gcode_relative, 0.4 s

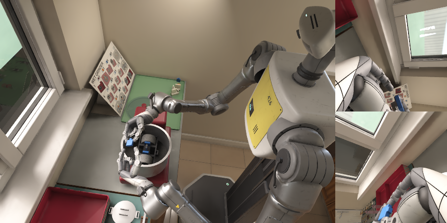R 583 59 320, 0 100 0, 87 0 -50, 12, tips 15 30 134, 17 69 136, 7 49 68, -11 46 60. L 578 110 313, 17 -94 29, -87 0 50, 25, tips 14 -22 134, 17 -79 135, 7 -47 80, -11 -44 71. Base. Camera 433 550 1101, 2 -65 -76, -99 -12 8

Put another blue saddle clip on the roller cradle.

T1 G91 G1 X0.0 Y0.0 Z0.0 A0.0 B0.0 C0.0 S0.0
T2 G91 G1 X1.5 Y-7.5 Z2.3 A0.8 B-0.8 C0.2 S25.2
